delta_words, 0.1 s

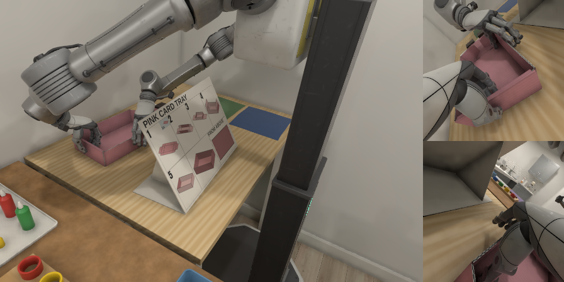R -208 599 924, -2 97 -26, -7 -26 -96, 104, tips 9 -9 132, 25 111 135, 6 113 135, -11 113 131. L -394 594 833, 2 100 3, -55 3 -83, 24, tips 16 -32 133, 24 -72 135, 6 -73 134, -11 -74 131. Base. Camera 630, 4 54 84, 100 -7 0

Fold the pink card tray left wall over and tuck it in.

R right 1 down 3 near 1 tipnear 1 close 2t501504501i500503499m501500500r499500500 L down 4 tipnear 1 close 19t499483495i499508498m500503499r500501500 B500500500
